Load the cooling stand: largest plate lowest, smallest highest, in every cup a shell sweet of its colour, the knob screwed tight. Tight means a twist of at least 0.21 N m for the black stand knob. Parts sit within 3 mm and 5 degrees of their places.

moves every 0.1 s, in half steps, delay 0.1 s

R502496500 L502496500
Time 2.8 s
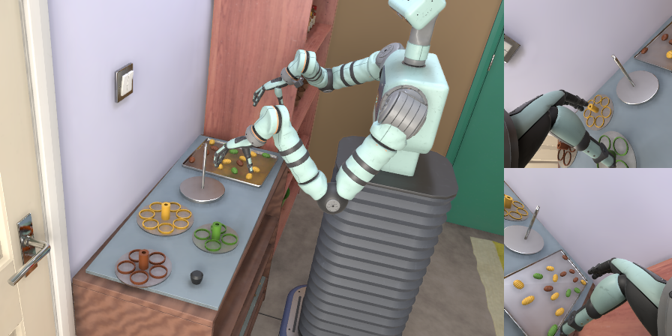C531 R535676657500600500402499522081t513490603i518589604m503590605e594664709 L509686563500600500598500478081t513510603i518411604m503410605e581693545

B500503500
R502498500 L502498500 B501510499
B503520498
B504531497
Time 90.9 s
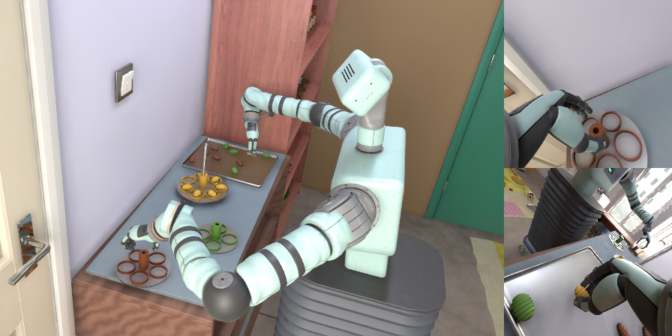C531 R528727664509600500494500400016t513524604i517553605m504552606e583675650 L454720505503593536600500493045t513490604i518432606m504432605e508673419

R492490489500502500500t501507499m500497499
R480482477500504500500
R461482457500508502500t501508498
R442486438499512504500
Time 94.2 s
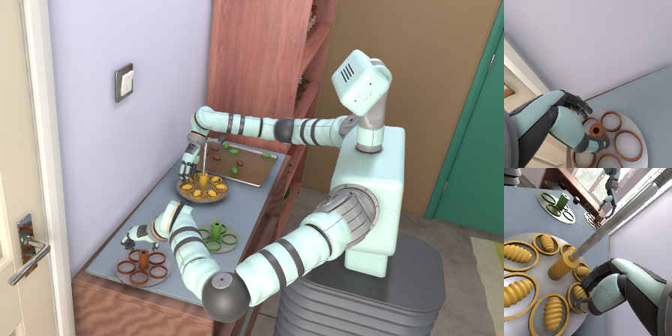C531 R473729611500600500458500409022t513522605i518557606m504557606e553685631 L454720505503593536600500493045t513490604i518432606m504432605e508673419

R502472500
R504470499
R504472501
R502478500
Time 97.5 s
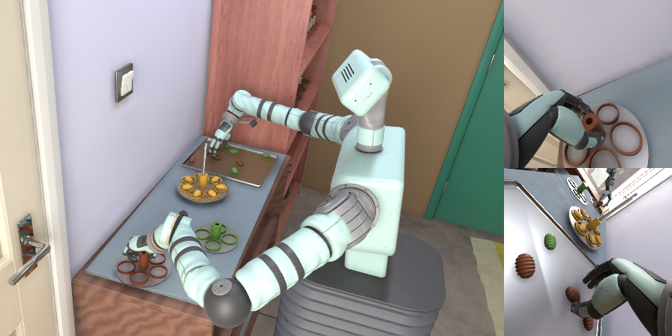C531 R495729661486599509447500415036t513515605i518563606m503564606e575682645 L454728505503593536600500493028t513482605i518442606m504441605e509678420

R502496498 Lt500501500i500506500
Lm500505500
Li500501499m500505500
Lm500505500
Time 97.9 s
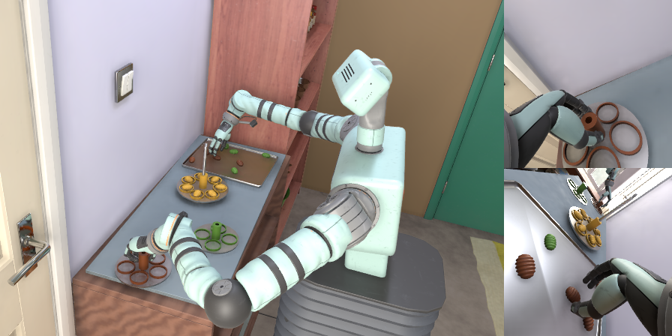C531 R495729661486599509447500415036t513515605i518563606m503564606e575682645 L454729505503593536600500493022t513481605i518447606m504446605e509679420

Lt500495500i499504499m499500500
Lt500488498i499509498m500501499
L502494500t501483496i499512497m500503498
L502492500t500487497i500509497m500503498
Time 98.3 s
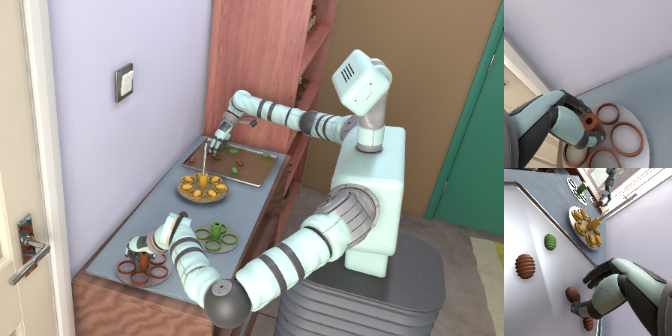C531 R495729661486599509447500415036t513515605i518563606m503564606e575682645 L454729505503593536600500493020t513481605i518449606m503447605e509678420

L500482500
L502472498t501487497i499510497m500504498
L502464498t502485496i499510496
L502460498t503484496i499511496m500505498
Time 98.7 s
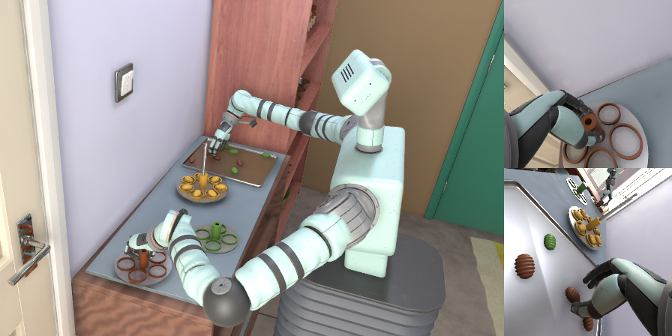C531 R495729661486599509447500415036t513515605i518563606m503564606e575682645 L454726505503593536600500493019t512480604i518449605m503447605e509677420

L502472500
hold
hold
L505484505500504500500
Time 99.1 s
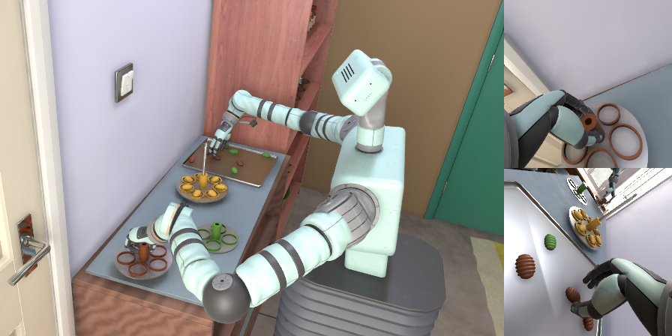C531 R495729661486599509447500415036t513515605i518563606m503564606e575682645 L454721505503593536600500493018t512480604i518450605m503448605e509674420

L506468513500506500500
L510452527500510500500
L517442542500514500500
L521436559500514500500
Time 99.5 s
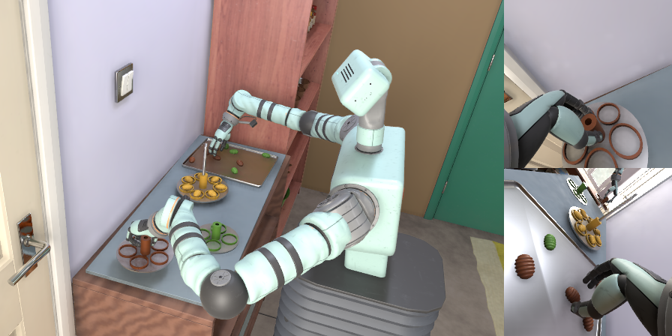C531 R495729661486599509447500415036t513515605i518563606m503564606e575682645 L455716508505593536599500489018t512480604i518450605m503448605e507672421

L524436573500512500500
L527440583500512500500
L530444588500510500500
L530446590500508500500e462478579
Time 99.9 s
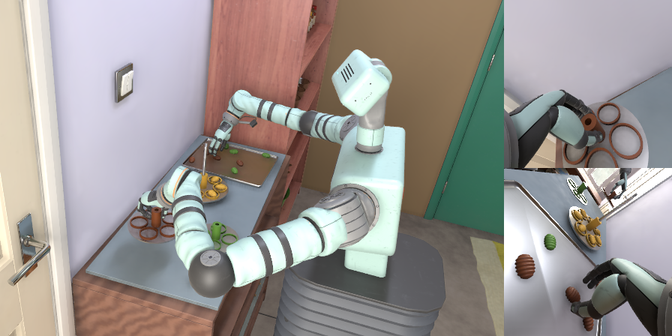C531 R495729661486599509447500415036t513515605i518563606m503564606e575682645 L460703524508593535598499479018t512480604i518450605m503448605e500668431

L531446592500508500500e467476584
L531446592500508500500e473476587
L531448592502508502500e479474588
L530448590502508502500e483474588
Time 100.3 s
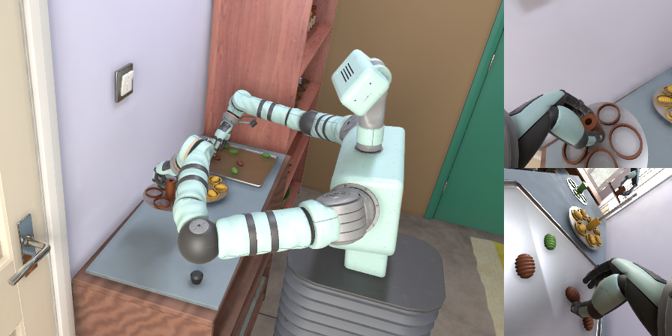C531 R495729661486599509447500415036t513515605i518563606m503564606e576682645 L466692544510594533596499473018t512480604i518450605m503448605e492663449

L532448590500508500500
L530448590500508500500
L530448590502508500500t504484496i499512496
L532456588502508500500
